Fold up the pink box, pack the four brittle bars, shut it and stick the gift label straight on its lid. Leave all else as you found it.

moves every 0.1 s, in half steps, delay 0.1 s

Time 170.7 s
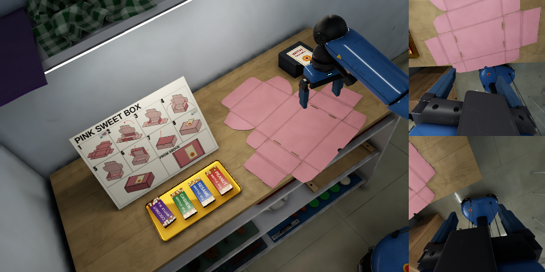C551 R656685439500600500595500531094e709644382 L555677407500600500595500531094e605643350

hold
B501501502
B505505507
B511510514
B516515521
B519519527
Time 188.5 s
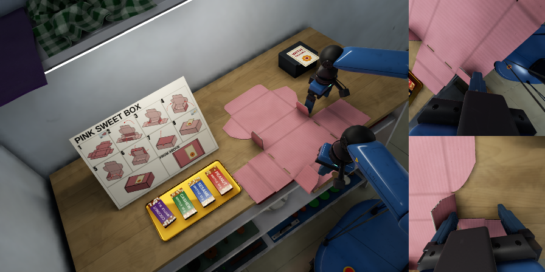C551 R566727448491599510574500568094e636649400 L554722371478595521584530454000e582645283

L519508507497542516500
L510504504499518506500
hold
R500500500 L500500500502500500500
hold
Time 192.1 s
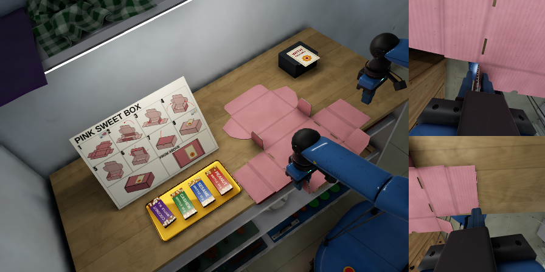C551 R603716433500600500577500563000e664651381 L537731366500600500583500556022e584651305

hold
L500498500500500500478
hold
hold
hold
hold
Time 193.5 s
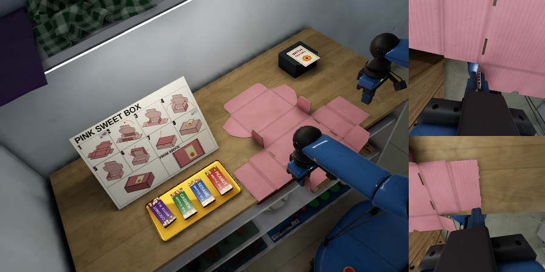C551 R603716433500600500577500563000e664651381 L539731369500600499582501557006e582651306

L518500539502494500500
L516500537500494498500
L516500537500494498500
L517502535500494500500
L511502522
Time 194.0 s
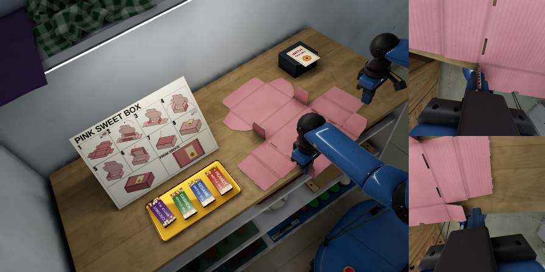C551 R603716433500600500577500563000e664651381 L543730380500600500578500563006e578651311

hold
hold
hold
R498516498
R494534497
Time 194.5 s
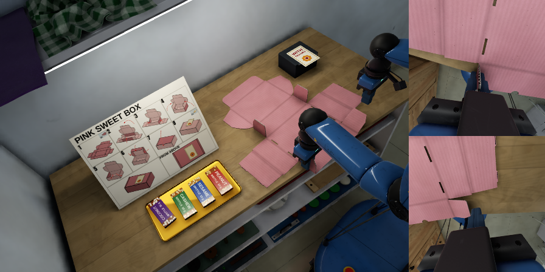C551 R603717433500600500577500563000e664651381 L545730382500600499577501564006e577652313

R494540497498498500500
R493536495
R487522490
R482504485
R482486485
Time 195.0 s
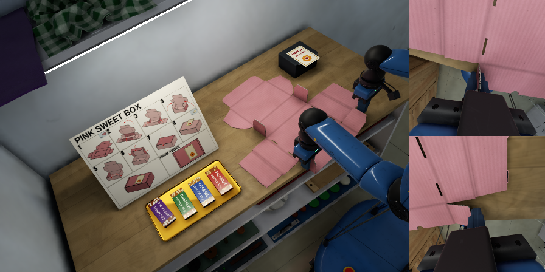C551 R601725431500600499577500564000e662651383 L545730382500600499577501564006e577652312

R480474483500500500500
R473472477
R470474475
R464482470
R462488470498500502500
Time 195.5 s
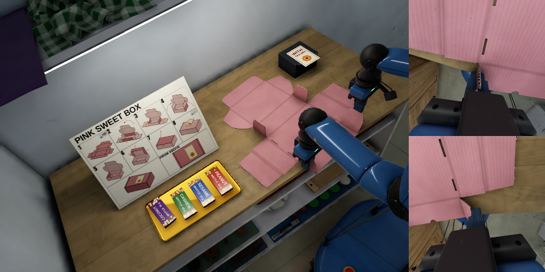C551 R594718425501600500577499564000e662651384 L545730382500600499577501564006e577652313

R462494470495500505500
R464502470492500511500
R466510472487500516500
R466516474483500520500
R469522477482500521500
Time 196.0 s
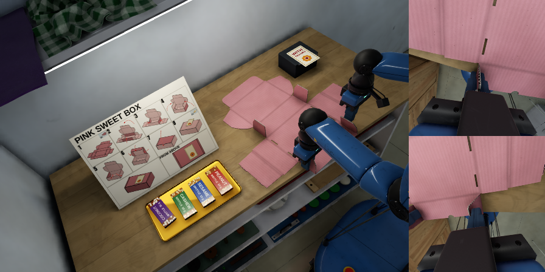C551 R584719417492599493576511563000e660651386 L545730382500600499577501564006e577652313

R473526479483500520500
R479530482485500516500
R484530487490500513500
R489528490492500509500
R495518495495500507500
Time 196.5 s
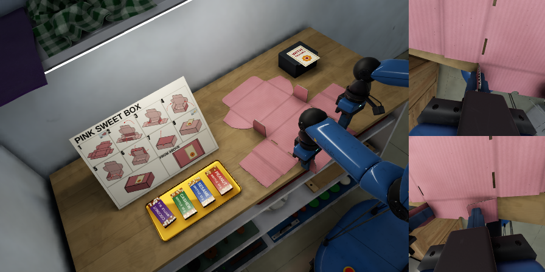C551 R578727412477595480573531561000e660651386 L545730382500600499577501564006e577652313

R505488505503500496500
R520460515512500486500
R532450525517500480500
R543456535518500477500
R555470547518500479500
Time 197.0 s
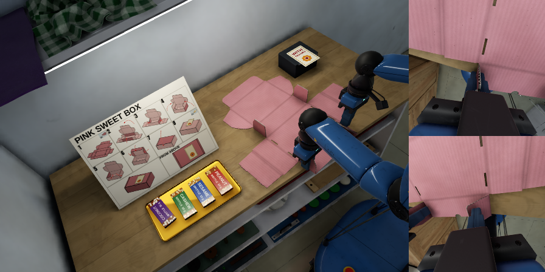C551 R583720416485598487575519563000e661651385 L545730382500600499577501564006e577652313

R561484550515500482500
R540494531508500489500
R512498512503500494500
hold
hold
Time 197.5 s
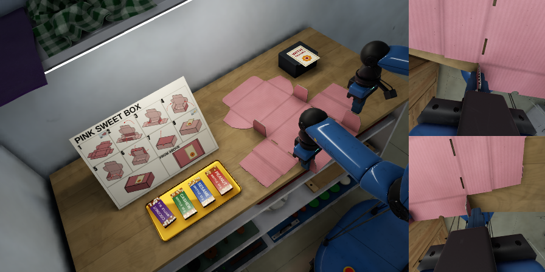C551 R593717424496600496577505564000e662651384 L545730382500600499577501564006e577652313

hold
hold
L500500500500500500500
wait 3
R497498504 L500500500500500500517
R477496529506500501500
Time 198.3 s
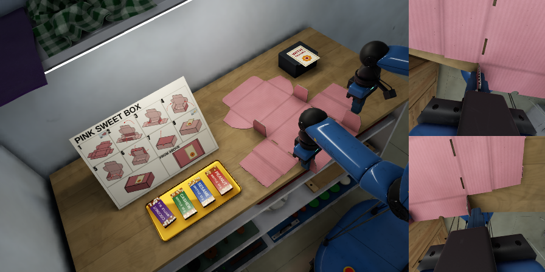C551 R592717424497600496577505564000e662651384 L545730382500600499577501564006e577652313

R453496555510500500522 L503498496502500500500
R441502564512500500500 L515490480507500505500
R436508559512500502540 L528482462513502510500
R434516548511500506540 L536478455514512512496
R433524542511500508540 L535476459512526514487
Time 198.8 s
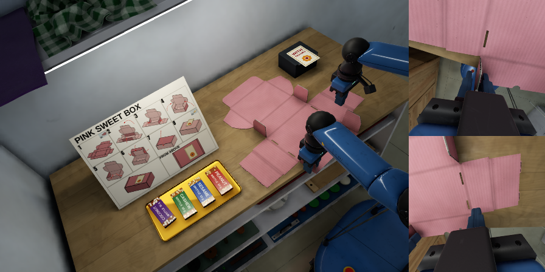C551 R580717437496600504577500564000e650651392 L548728378496600504577500563023e580651304

R440538535507500507540 L530476466508542515500
R449546530503500505540 L520478475505554517485
R469532517502500502540 L510486485501560516500
R489510504502500500536 L505496495499560518500
L502500498497560520500
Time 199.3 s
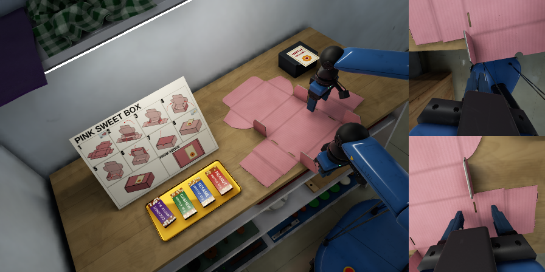C551 R565726446492599510577500564072e636649400 L555722370486598515596510526007e583646286

R502500498 L500500500495560519500
L498502502495558519500
R500500500 L497504504495560519493
L497502506493560519500
L497502506493560519500
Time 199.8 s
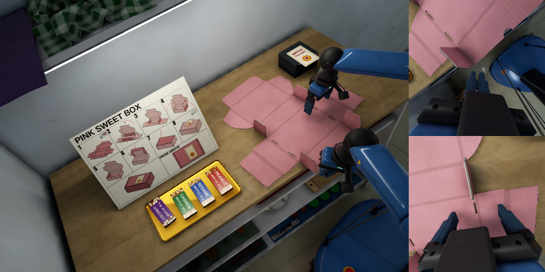C551 R565727446492599510577500564094e637649400 L555723370478595522591528469007e582645282

L497502504495560519500
L498502502495554517500
L500502500496532510500
L500500500499512504500
hold
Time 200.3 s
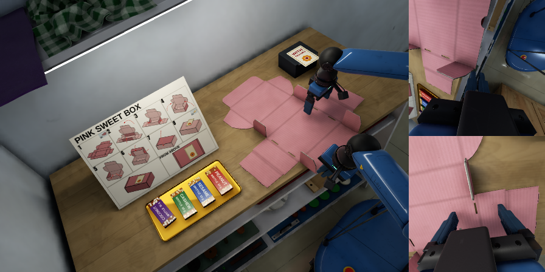C551 R565727446492599510577500564094e636649400 L554724371476593528560537429007e582644280

hold
hold
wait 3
L500500500
R502500500
hold
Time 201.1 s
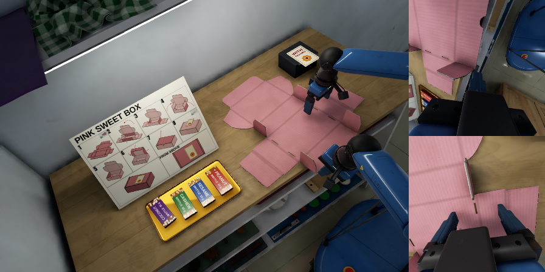C551 R565727446492599510577500564094e636649400 L554724371476593529559538429000e582644280

hold
hold
R500514500500500502500 L498502502
R500526500 L497506506
R500526500 L497508506
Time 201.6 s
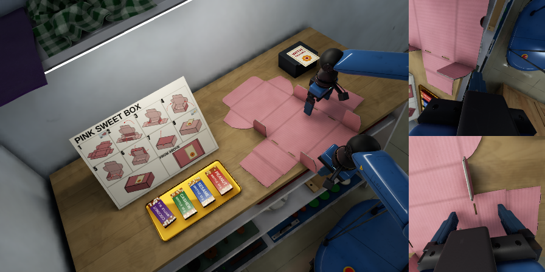C551 R566729446491599510577500564094e637649400 L554724372476593529559538429000e582644280

R500520500 L495508505
R500518500 L495508505500500498500
R500522498 L497506506
R500524500 L497504506
hold
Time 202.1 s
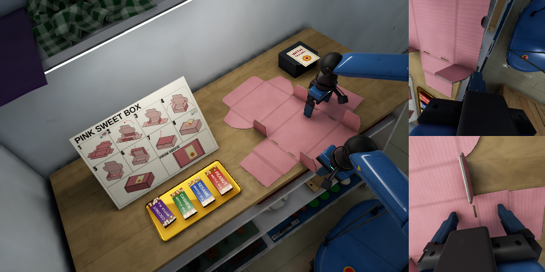C551 R565732446491599511577500564094e635649401 L553726373476593529559538429000e583645283

hold
L495500503
hold
R500526498 L495500505
R500530500 L490498511
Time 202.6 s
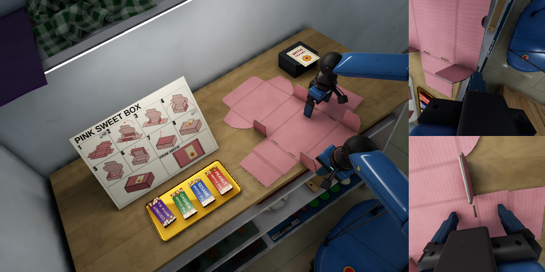C551 R565732446491599510577500564094e635649401 L553726373476593529559538429000e583645283

L487488516
L485480518
L482474521
L480472525
L475472530
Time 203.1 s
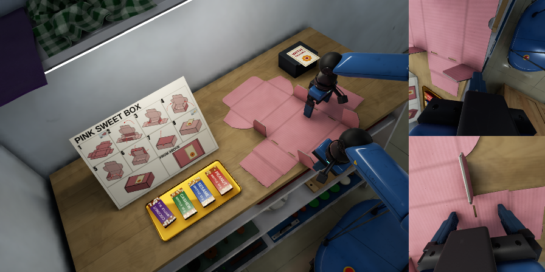C551 R565732446491599510577500564094e635648401 L550721376476593529560537429000e584646285

L473476532
L472480536
L469484540
L469490540
R502530498500496500500 L469496540
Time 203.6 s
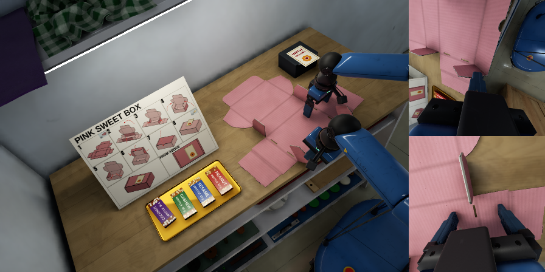C551 R565732446491599511578500563094e634648401 L544715383476593529560537429000e584648292

L470504538
L470508536
L473514532
R502530498502496502500 L475518530
R502528498509496508500 L470516534491500492500
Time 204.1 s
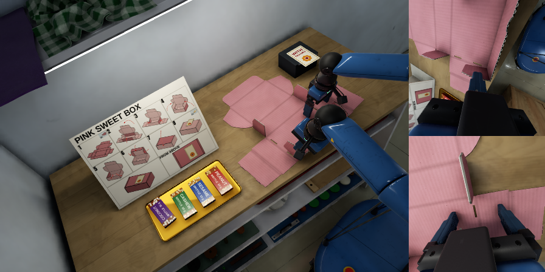C551 R565732446491599511578500563094e634648401 L537714391476593529559538429000e581650301

R502526498516496513500 L468514537484500487500
R502524498521496518500 L473514530484500487500
R502522498525496520500 L483510520489500490500
R502522498525496520500 L490508513495500495500
R503522496523496520500
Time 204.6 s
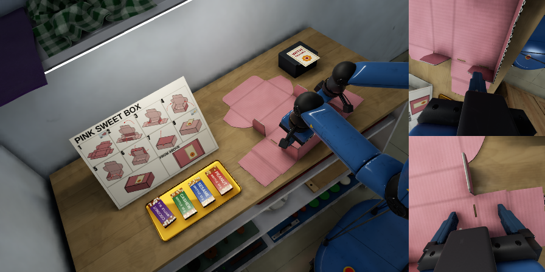C551 R565731446475592530578500563094e645651394 L532715397485597519562524426000e576652315

R503522496520496517500
R503522496514496512500
R502524498507496505500
R502524498
hold
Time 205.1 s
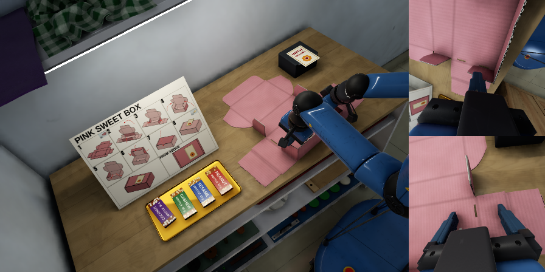C551 R565730446464582544577500564093e653652389 L532715398485597518562524425000e575652316

hold
L480480521496502497500
L463458539495502495500
L448466561495502495500
L439488575
L434496581498500498500
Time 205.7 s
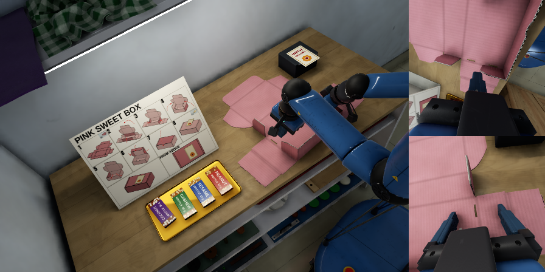C551 R565730446464582544577500564093e654652389 L525709405488598516562520424000e570651326

L434500581498500498500
L434502581498500500500
L437506577498500500500
L444520570
L451534563
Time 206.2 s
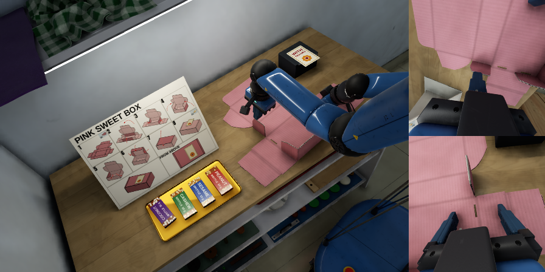C551 R565730446464582544577500564093e654652389 L508709427489598514562517423000e554642351

L467548541
L485562516
L497564504
L500538502
hold
